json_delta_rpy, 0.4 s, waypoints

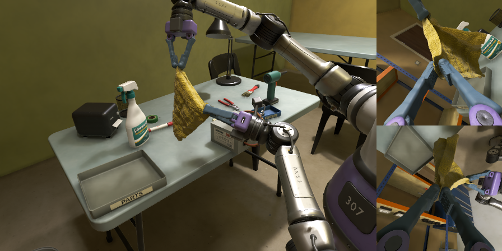R 557 -340 360, 17 40 -90, -89 46 3, 2. L 487 -233 247, 82 -52 24, -24 -69 -68, 1. Camera 582 389 548, -5 -88 -48, -99 9 -7

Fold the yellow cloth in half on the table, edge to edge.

{"right": {"position": {"x": 13.3, "y": -52.2, "z": -26.6}, "rotation": {"roll": -0.5, "pitch": -0.4, "yaw": 2.8}, "grip": 0.00}, "left": {"position": {"x": 0.8, "y": -32.6, "z": 2.8}, "rotation": {"roll": -6.9, "pitch": 12.5, "yaw": -10.6}, "grip": 0.00}}
